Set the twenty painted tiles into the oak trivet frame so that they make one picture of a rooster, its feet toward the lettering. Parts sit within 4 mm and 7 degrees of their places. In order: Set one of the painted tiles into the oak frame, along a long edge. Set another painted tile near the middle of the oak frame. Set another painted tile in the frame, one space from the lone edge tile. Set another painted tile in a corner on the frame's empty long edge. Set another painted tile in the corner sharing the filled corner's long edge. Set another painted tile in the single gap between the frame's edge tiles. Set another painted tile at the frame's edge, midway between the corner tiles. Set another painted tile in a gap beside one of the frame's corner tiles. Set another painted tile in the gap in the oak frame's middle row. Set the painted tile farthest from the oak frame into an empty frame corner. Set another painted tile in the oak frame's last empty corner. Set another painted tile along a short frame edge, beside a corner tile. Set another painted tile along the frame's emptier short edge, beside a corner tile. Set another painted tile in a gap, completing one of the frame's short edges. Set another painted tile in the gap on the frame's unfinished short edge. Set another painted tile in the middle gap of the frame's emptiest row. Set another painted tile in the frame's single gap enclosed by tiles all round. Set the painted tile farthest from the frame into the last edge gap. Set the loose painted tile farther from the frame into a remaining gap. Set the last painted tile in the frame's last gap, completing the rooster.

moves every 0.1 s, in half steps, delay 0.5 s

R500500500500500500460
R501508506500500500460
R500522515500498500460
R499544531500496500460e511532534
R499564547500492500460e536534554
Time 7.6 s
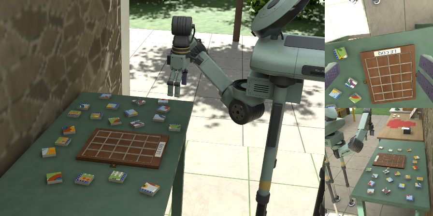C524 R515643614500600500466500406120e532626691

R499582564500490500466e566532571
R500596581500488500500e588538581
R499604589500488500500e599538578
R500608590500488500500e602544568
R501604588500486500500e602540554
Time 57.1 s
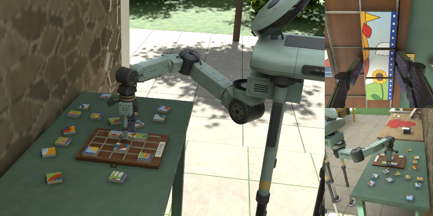C524 R465700637500600501519499598057e529643700

R516486569500550500500
R519498584500560500500
R522508591500564500500
R520516583500558500500
R516518568499548498500e538520529
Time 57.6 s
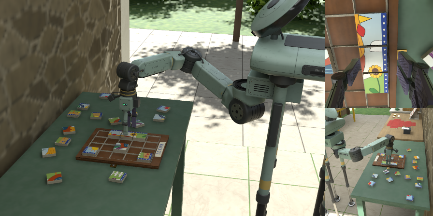C524 R466694641500600500530500595063e535639703

R509516544501532497500e519530522
R506512528502520499500e511524515
R503506512e505512506
R502500504500502500500
R500500500
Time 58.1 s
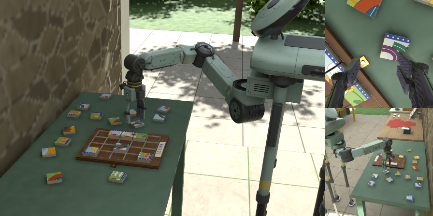C524 R472695664499600500575501566063e550639712

hold
R499502498
R497510499
R498518501
R500522500
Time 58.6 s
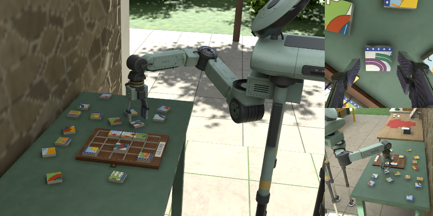C524 R473697669500600500583500555063e551643714

R500520500500502500480
R500512500
R500506500
hold
hold
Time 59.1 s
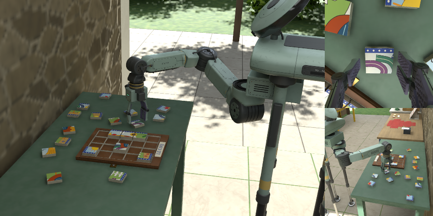C524 R473701669500600500583500555063e551644714

R500486500500498500500
R498468496500496500500
R498454486500488500490
R495452474500476500500
R491460456500458500500
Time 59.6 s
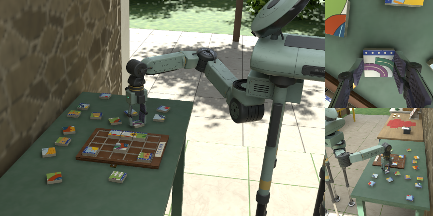C524 R473702669500600500584500555049e551645714

R489470441502444499500
R485480430500434500500
R484490422500426500500
R485496419500424500500
R484498417500422500500
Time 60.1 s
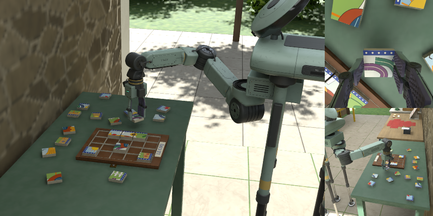C524 R471692663500600500571500570049e547641711

R484500417498422501500
R484502417498422501500
R482500418498422501500
R481500416500420500500
R485504419500422500500
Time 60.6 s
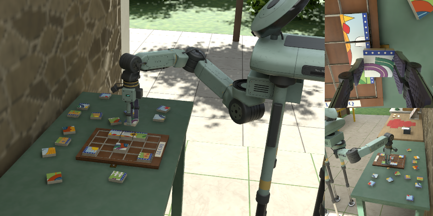C524 R467689642500600501511499599049e532642702

R485508419498424501500
R483512420498424501500
R485518419500424500500
R487520433501436502500
R488516446499448503500e472524458
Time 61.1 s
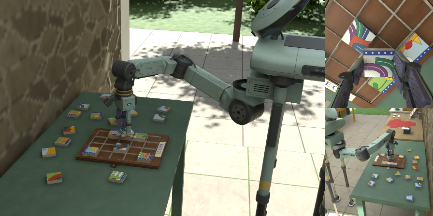C524 R462689619501600501440500580049e517646688

R493512461498462501500e480522470
R495510476498476501500e490510483
hold
R501500497
R500500500
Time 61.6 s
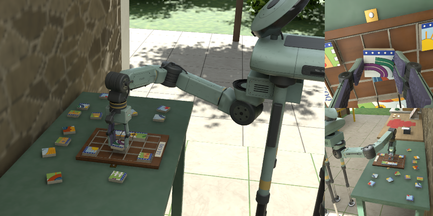C524 R458694600500600501404500529049e507651673

hold
R500502500
R500508500
R498516501
R498520501
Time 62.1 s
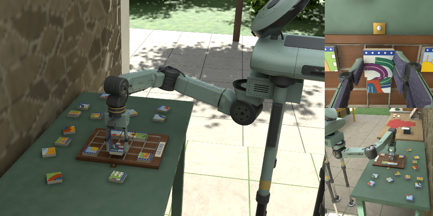C524 R457695597499600500402499518049e505652671

R500518500
R500512500
R500508500500500500510
R500504500500500500508
hold
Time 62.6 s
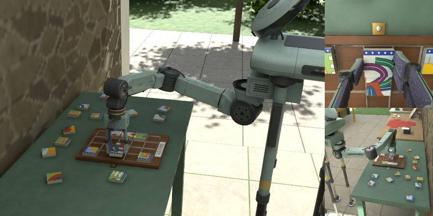C524 R457698597500600500402500519049e505654671

hold
hold
hold
R500490500
R501480497500500500506
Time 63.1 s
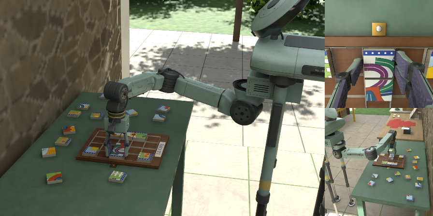C524 R457700597500600500402500519057e505655672

R501472484500502500500
R503470468
R507476444499504498500
R508486426500508500500
R508498408502508499500
R510510403500508500500
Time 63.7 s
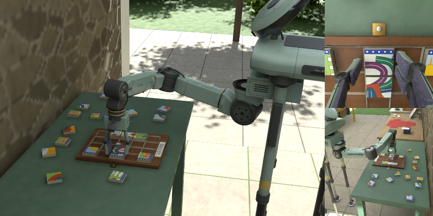C524 R457696595500600500402500519061e505653670

R510518412500508500500
R509520428500506500500
R505516449498504501500
R504510470
hold
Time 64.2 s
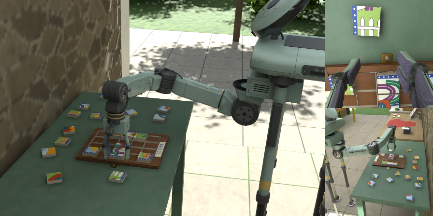C524 R459694574501600500403500525063e500650653

R501502497
hold
hold
R498510501
R497520499
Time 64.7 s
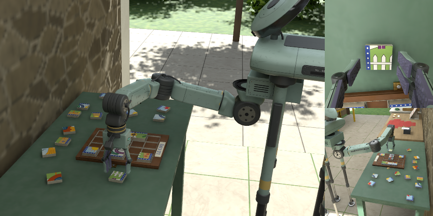C524 R461697562500600500404500528063e498651643

R497524499
R499520498500500500480
R500512500
hold
R500502500
hold
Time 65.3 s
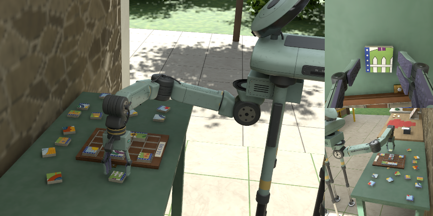C524 R460700562500600500404500528063e498653643

hold
hold
hold
R500488500500502500490
R501472502500504500500
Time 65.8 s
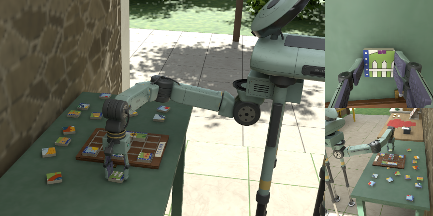C524 R460702562500600500404500528049e498654643

R504460509501512502500
R507456519501524502500
R510462531500540500500
R511472543499554498500
R515482552499566498500
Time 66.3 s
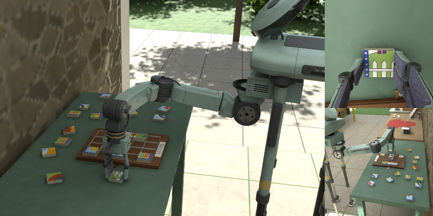C524 R460701562500600500404500529049e498652643

R518490558502576499500
R519498560502578499500e516490559
R519504560502578499500
R518510558499578498500
R517512556500574500500
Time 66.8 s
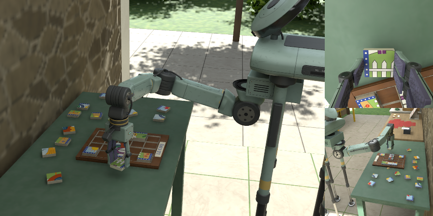C524 R463691570500600500420500560049e501646652

R515514552502566499500
R512512541502554499500
R508510527500538500500
R505506515500522500500
R502502508499510498500
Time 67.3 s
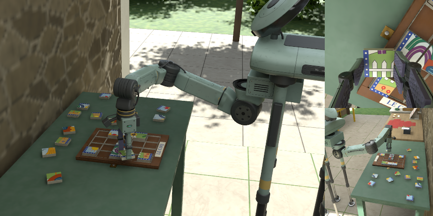C524 R468692586500600500481500598049e507643668

R501500502
R500500500500500500500
hold
R500502500
R500510500
